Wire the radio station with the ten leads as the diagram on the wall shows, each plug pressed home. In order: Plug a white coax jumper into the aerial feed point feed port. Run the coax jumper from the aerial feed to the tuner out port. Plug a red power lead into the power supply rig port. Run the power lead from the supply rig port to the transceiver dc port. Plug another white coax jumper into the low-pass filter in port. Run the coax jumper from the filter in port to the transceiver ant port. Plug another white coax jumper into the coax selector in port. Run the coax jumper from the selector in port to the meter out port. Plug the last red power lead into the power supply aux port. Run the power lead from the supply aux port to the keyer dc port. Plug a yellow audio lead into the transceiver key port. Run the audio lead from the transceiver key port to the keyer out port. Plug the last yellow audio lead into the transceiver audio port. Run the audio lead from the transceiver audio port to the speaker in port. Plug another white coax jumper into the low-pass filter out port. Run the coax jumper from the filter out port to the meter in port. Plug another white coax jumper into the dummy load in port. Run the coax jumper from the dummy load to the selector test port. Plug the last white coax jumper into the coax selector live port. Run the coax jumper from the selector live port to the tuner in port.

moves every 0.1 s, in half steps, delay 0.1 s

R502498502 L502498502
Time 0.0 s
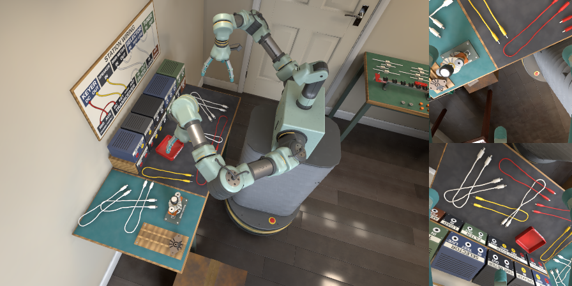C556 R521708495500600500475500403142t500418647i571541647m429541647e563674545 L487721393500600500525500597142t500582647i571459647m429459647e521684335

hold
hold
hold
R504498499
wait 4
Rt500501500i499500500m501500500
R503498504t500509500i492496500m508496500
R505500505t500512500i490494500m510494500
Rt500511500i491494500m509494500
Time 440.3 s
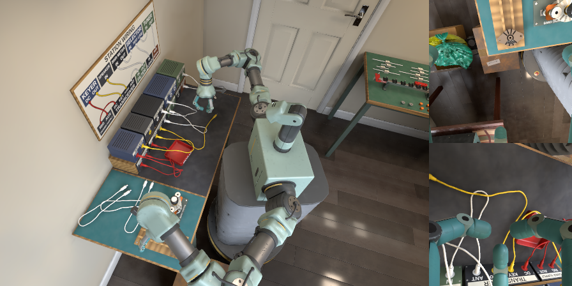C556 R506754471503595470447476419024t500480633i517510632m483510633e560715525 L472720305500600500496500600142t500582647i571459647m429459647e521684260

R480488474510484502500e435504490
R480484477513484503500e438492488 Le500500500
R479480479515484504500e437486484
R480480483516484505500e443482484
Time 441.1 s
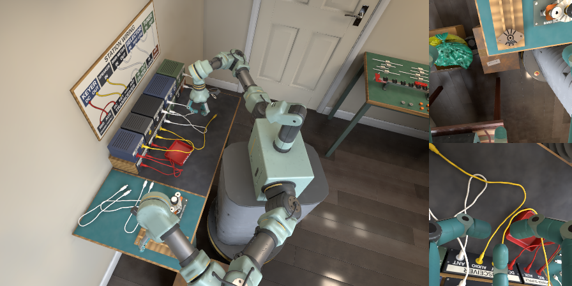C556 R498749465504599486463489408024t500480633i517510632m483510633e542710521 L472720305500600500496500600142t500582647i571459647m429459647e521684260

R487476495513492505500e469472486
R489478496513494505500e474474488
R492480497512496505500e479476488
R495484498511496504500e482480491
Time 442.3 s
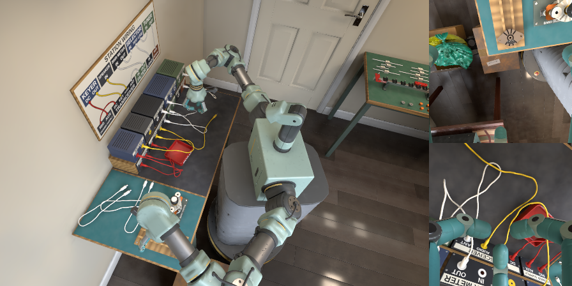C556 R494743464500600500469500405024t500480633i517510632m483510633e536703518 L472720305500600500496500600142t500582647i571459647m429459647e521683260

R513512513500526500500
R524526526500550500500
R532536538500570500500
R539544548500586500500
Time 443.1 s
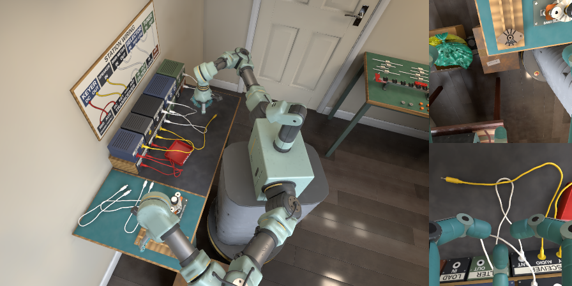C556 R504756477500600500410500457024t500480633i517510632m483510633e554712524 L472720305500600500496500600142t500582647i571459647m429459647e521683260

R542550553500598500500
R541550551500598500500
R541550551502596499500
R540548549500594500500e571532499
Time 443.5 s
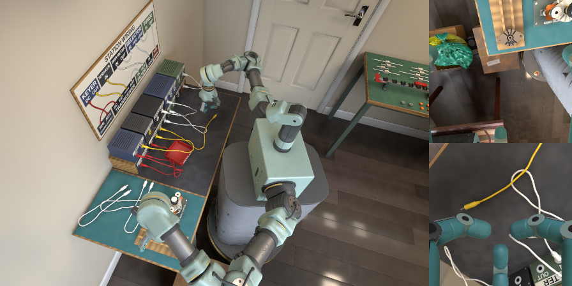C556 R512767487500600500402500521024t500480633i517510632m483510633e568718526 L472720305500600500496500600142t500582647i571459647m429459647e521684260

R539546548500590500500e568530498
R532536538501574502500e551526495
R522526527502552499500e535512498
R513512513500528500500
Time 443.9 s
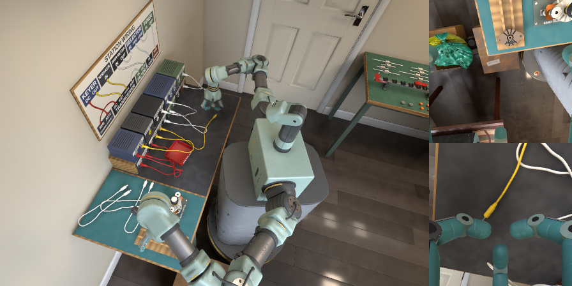C556 R516773494500600500419500559024t500480633i517510632m483510633e578723525 L472720305500600500496500600142t500582647i571459647m429459647e521684260

R507504505500512500500
hold
hold
hold
R502508499
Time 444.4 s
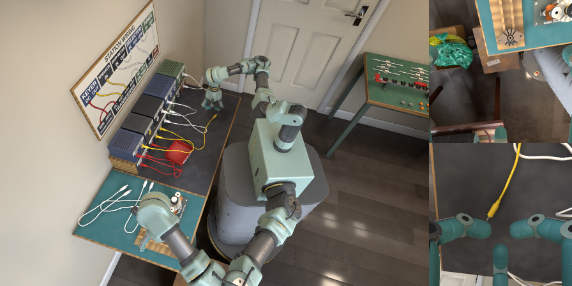C556 R517773495500600500421500561024t500480633i517510632m483510633e580723525 L472720305500600500496500600142t500582647i571459647m429459647e521684260

R502524499
R502550499
R503570501500502500500
R503580501e502516499
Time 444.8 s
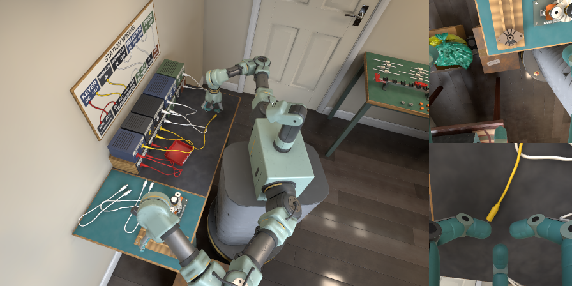C556 R517781495501600500421500561024t500480633i517510632m483510633e580724525 L472720305500600500496500600142t500582647i571459647m429459647e521684260

R504580503e497512499
R503566501e498508501
R504552500e496506500
R504538498
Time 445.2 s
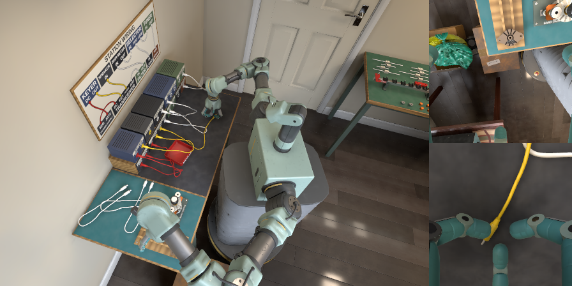C556 R517794495501600500421501562024t500480633i517510632m483510633e580725525 L472720305500600500496500600142t500582647i571459647m429459647e521684260

R502528499501500502500
R502520499
R502512499
R502506499
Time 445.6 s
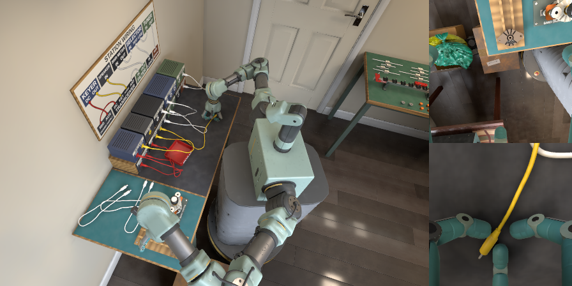C556 R517798495500600500421500562024t500480633i517510632m483510633e580726525 L472720305500600500496500600142t500582647i571459647m429459647e521684260

hold
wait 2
R502500499t500504500i496498500m504498500
hold
Rt500504500i496498500
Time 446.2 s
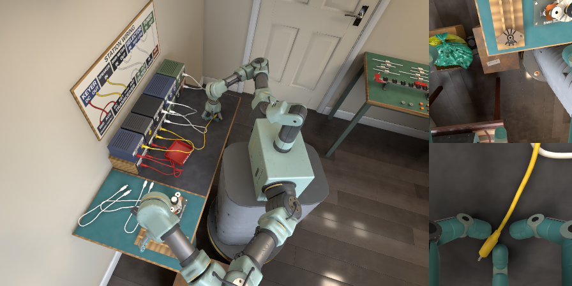C556 R517798495500600500421500562018t500483632i515509632m485508632e579726525 L472720305500600500496500600142t500582647i571459647m429459647e521684260

Rt500504501i496498501m504498501
Ri497498501
Rt500498500i496498500m504498500
Rt500497500i496497500m499500500
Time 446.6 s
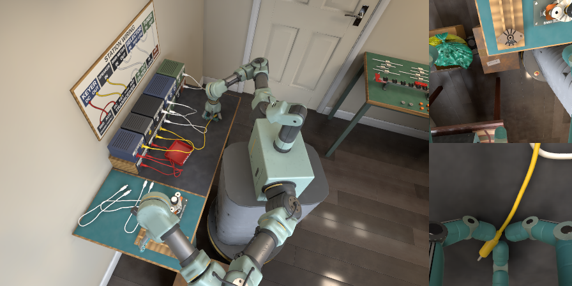C556 R517798495500600500421500562011t500486633i511507633m488507633e579726525 L472720305500600500496500600142t500582647i571459647m429459647e521684260

Ri496497500
Ri496497500
Ri496498501
Ri496498501
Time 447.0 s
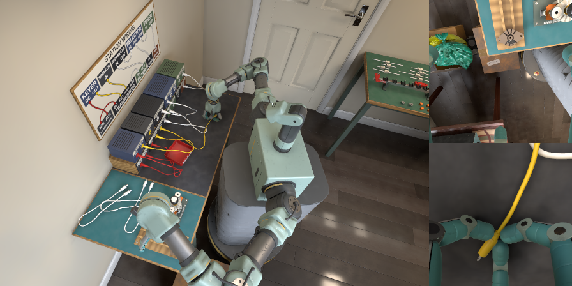C556 R517798495500600500421500562009t500483632i507504632m488507632e579726525 L471720305500600500496500600142t500582647i571459647m429459647e521684260

Rt500501500i499500500m501499500
Rt500504499i498498498m504498498
Rt500506497i495497495m507496496
R503496501t500506497m507496496
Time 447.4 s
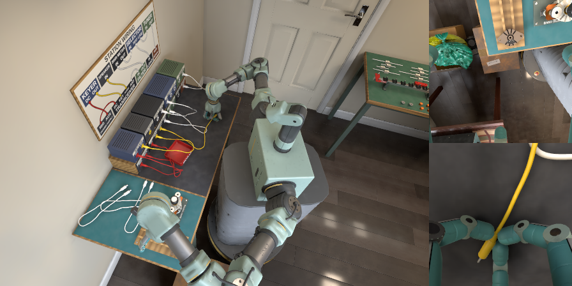C556 R517798495500600500421500562005t500485632i504503632m490506631e579726525 L472720305500600500496500600142t500582647i571459647m429459647e521684260

R503490501i495496495
R502480499t500503499i497497498m503498499
R502468499
R501460497t500504499
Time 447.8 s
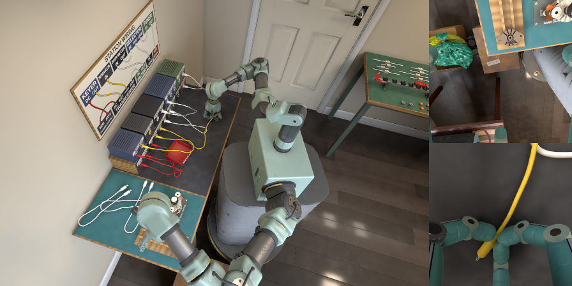C556 R517797495500600500421500562004t500486632i504503632m491506631e580726525 L471720305500600500496500600142t500582647i571459647m429459647e521684260

R502452499i496497497m503498498
R502458499
R502472499m503497498
Rt500504498
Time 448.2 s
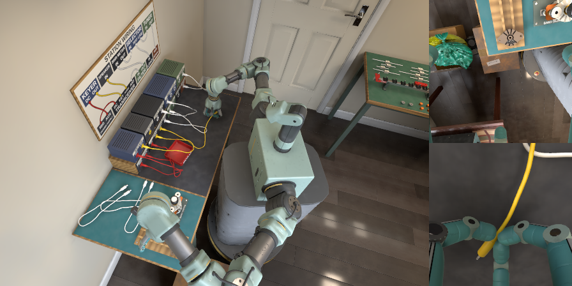C556 R517790495500600500421500562003t500486632i504503632m491506631e581725525 L472720305500600500496500600142t500582647i571459647m429459647e521684260

hold
hold
R496486491
R487476482
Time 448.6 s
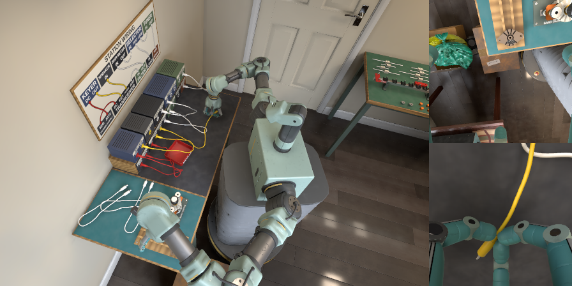C556 R517789495500600500421500562003t500486632i504503632m491506631e580725525 L472720305500600500496500600142t500582647i571459647m429459647e521684260

R474456466
R461442452500496500500
R449436436501482502500
R441442426502466504500
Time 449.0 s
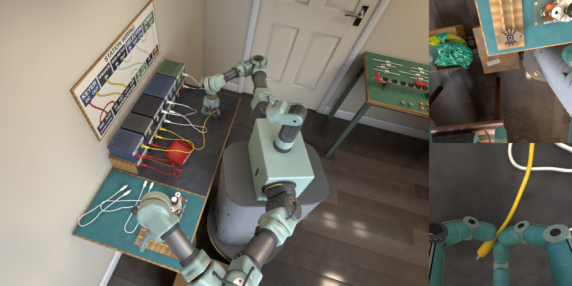C556 R511781488500600500420499559003t500486632i504503632m491506631e570721526 L472720305500600500496500600142t500582647i571459647m429459647e521684260

R435454418504442507500
R428466413504424509500
R425474407506412508500e371456474
R423478406509408509500e369452464
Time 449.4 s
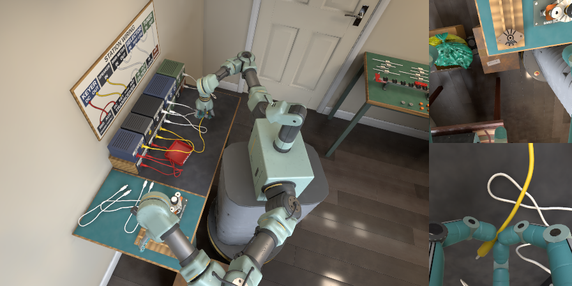C556 R500775476496600502405495530003t500486632i504503632m491506631e550714523 L471720305500600500496500600142t500582647i571459647m429459647e521684260

R423478406511406508500
R424478408512406510500i495496496m504497497
R425478407512406507500
R425478407513406509500
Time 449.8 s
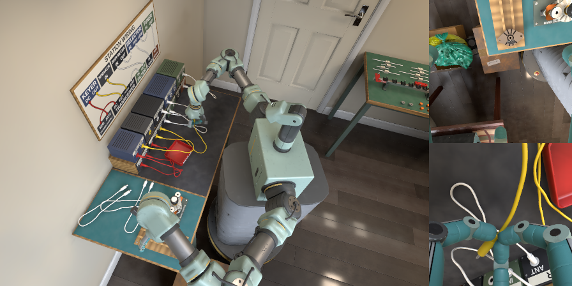C556 R486772460489599504404491475003t500486632i504503632m492506631e528707515 L471720305500600500496500600142t500582647i571459647m429459647e521684260

R425476406517406507500t500505497
R425478406517406507500i494495495m505496496
R424478408519408506500t500506497i493495495
R423482415519412506500
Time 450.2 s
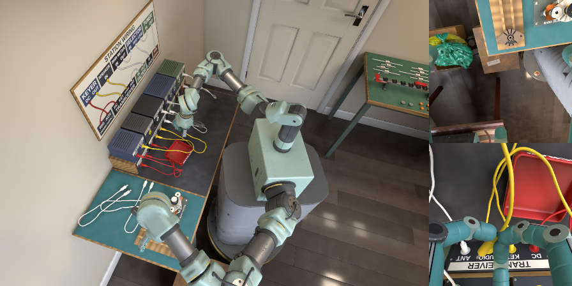C556 R473768444483598506432493427003t500486632i504503632m492506631e511704502 L471720305500600500496500600142t500582647i571459647m429459647e521683260

R419490435518426505500
R417500458513444505500
R420512486508468503500m506496496
R428516507
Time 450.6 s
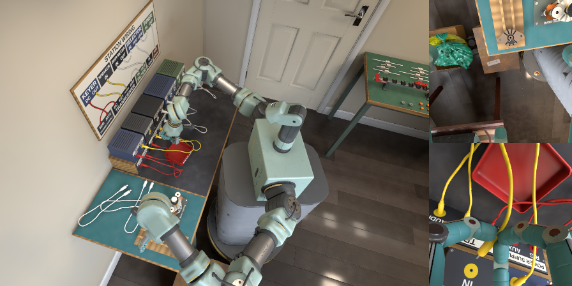C556 R458767433478597507468500405003t500487632i504503632m492505631e500706492 L471720305500600500496500600142t500582647i571459647m429459647e521683260

R447516515
R467510514t500504498i495496497m503497498
R484502508
Ri495496496m504497498
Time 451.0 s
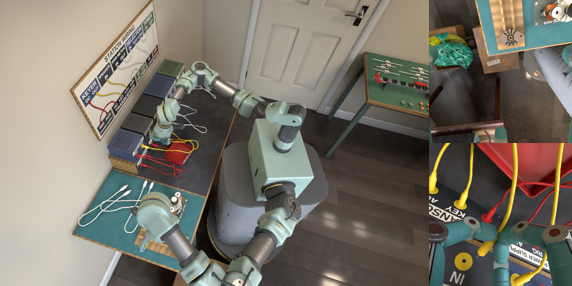C556 R449770435477597507472501404003t500486633i504503633m492505632e499709491 L471720305500600500496500600142t500582647i571459647m429459647e521683260

Rt500505497m504497497
hold
hold
hold
R504496503
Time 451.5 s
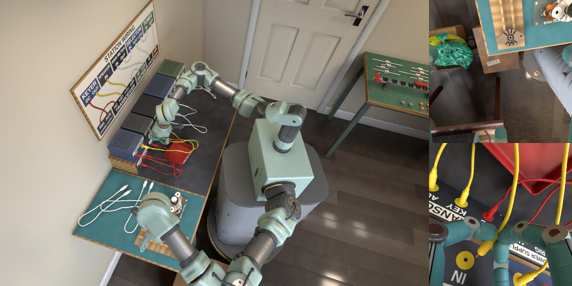C556 R448770435477597507471501404003t500486633i504503633m492505632e499709491 L472720305500600500496500600142t500582647i571459647m429459647e521683260

R503494505
R504492509
R505490511
R505490511
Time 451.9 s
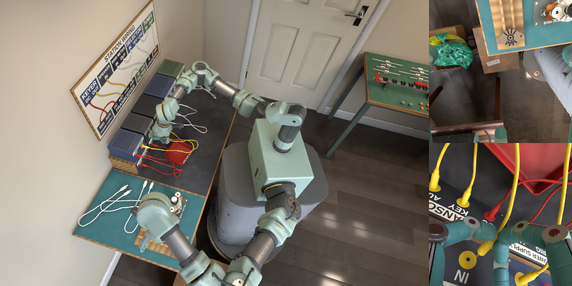C556 R449769437477597507471501404003t500486633i504503633m492505632e500709492 L472720305500600500496500600142t500582647i571459647m429459647e521684260

R504490512
R503490510
R500494509
R497496504
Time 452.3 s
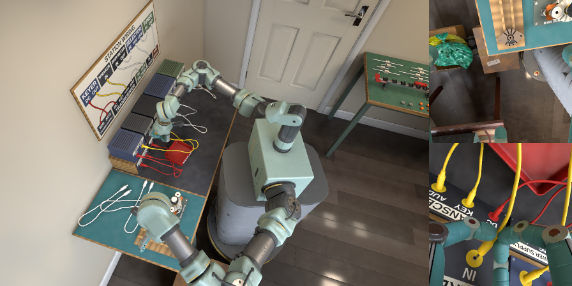C556 R449768438477597507471500404003t500486633i504503633m492505632e501708493 L472720305500600500496500600142t500582647i571459647m429459647e521683260

R495500503
R492502502
R492504502
R491504500
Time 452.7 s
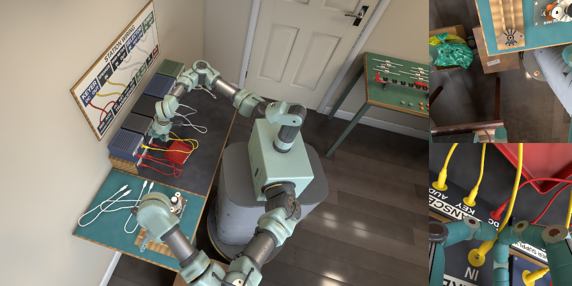C556 R447769439477597507471501404003t500486633i504503633m492505632e501709493 L472720305500600500496500600142t500582647i571459647m429459647e521684260

R491502500
R494498501
R496494502
R499488503501498502500
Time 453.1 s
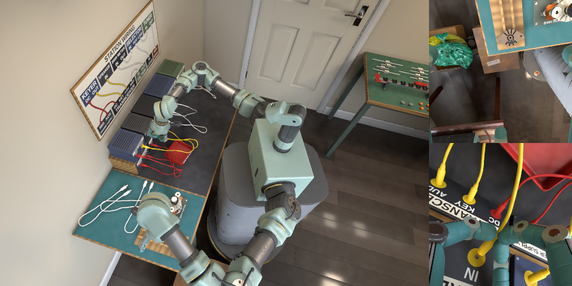C556 R446769439477597507471501404003t500486633i504503633m492505632e500709492 L471720305500600500496500600142t500582647i571459647m429459647e521683260

R499486503502500508500
R499488503505500515500
R497494504508502525500i494496495
R497498504511502530500t500506497i493495495m505497497
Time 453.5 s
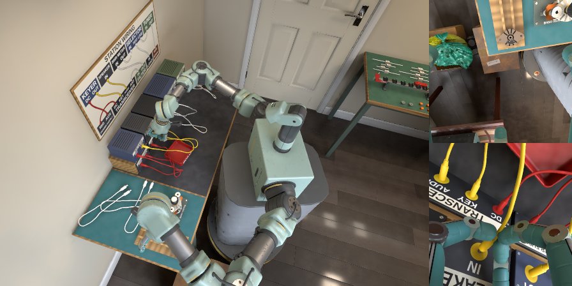C556 R445768439470595510471501404003t500486633i504503633m492505632e501709493 L472720305500600500496500600142t500582647i571459647m429459647e521683260

R495498503510502533500t500506496i493495494m506496496
R493498504508500530500t500507496i492495494
R491496504506500522500
R491496504504500513500
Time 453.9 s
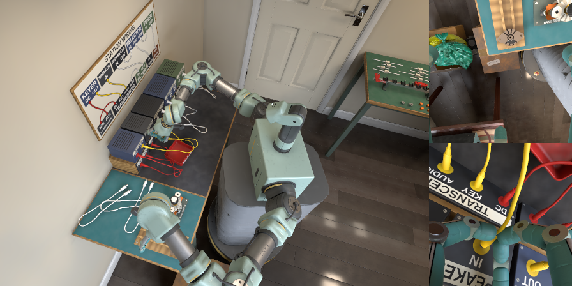C556 R444768439455588514471501404002t500486633i504503632m492505632e502711494 L472720305500600500496500600142t500582647i571459647m429459647e521684260

R493496504
hold
hold
hold
Rt500509494i490493492m509494493
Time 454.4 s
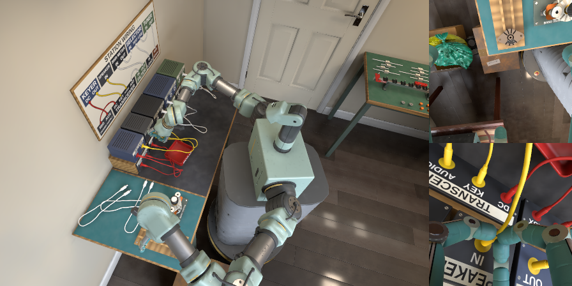C556 R444768439453587515471501404002t500486633i504503632m492505632e501711494 L472720305500600500496500600142t500582647i571459647m429459647e521684260

Rt500516488i481488482m517489484
R494494505t500523481i474484469m524485472
R492494506t500524479i473484467m525485471
R489494505502502504500
R486494507t500524479
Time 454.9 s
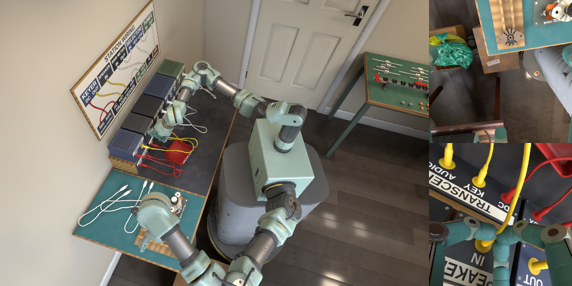C556 R444768440453587515471501404001t500487633i503502632m494505631e502711494 L472720305500600500496500600142t500582647i571459647m429459647e521684260

R483494506m525485471
R479494508501500502500
R478494509
R474494511
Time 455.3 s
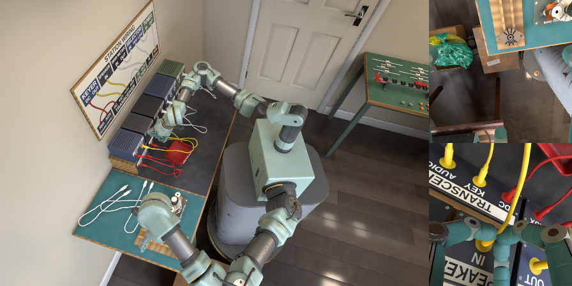C556 R443768440453587516470501405001t500487633i504502632m494505631e501711493 L472720305500600500496500600142t500582647i571459647m429459647e521684260

R478494509
R476492510
R472492511
R469492513
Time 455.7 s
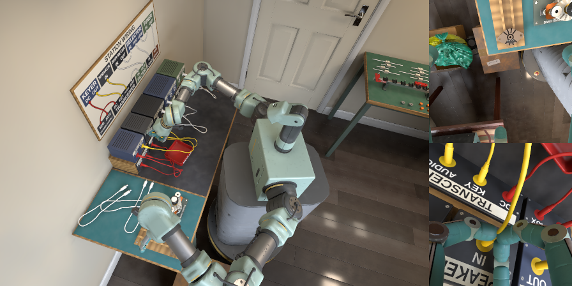C556 R443768440454587516470501405001t500487633i504502632m494505631e501711493 L472720305500600500496500600142t500582647i571459647m429459647e521684260

R498500501500500500500
hold
hold
hold
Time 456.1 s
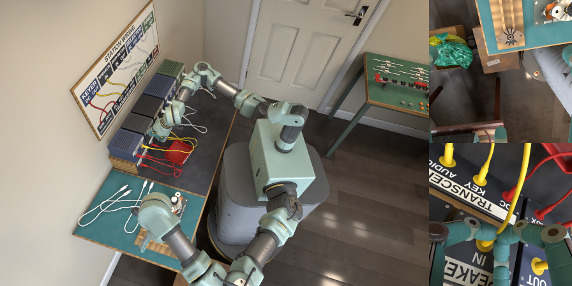C556 R443768440454587516470501405000t500487633i504502631m494505631e501711493 L471721305500600500496500600142t500582647i571459647m429459647e520684260

hold
hold
R499498503i473485468
R503498501t500518486i481489479m518489481
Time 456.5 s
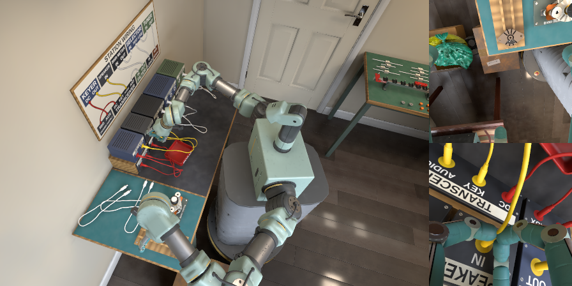C556 R443768440454587516470501405000t500487633i504502631m494505631e501711493 L472720305500600500495500600142t500582647i571459647m429459647e521684260

R504498500t500504494i498499494m502497494
R504496500t500494499i512507501m490505501
R508490498t500493500i515508502m489505502
R516480497499500498500t500493501i516509503
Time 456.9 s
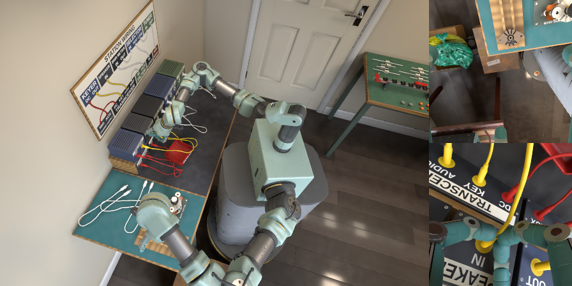C556 R443768440454587515470501405009t500484632i508505630m490506630e501711494 L471720305500600500495500600142t500582647i571459647m429459647e521684260

R531470491496500491500t500497501i508504502
R547464486493498481500i502501500
R570470475491496469500i498499500
R591482467490492462500
